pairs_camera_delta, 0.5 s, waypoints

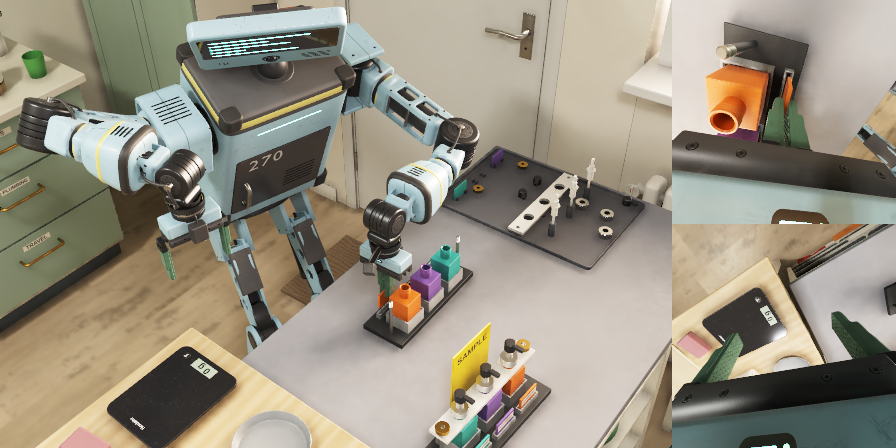R -270 71 1585, 6 78 63, 83 -39 40, 110. L 115 151 1834, 6 78 62, -77 -36 53, 4. Base. Camera 1362, -6 -77 -63

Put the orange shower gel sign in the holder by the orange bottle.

L: position x=+1 y=+7 z=+6 rotation rx=-0.1 ry=+0.0 rz=+0.0 grip=-3 | base forward=+0 left=+0 turn_left=+0.0
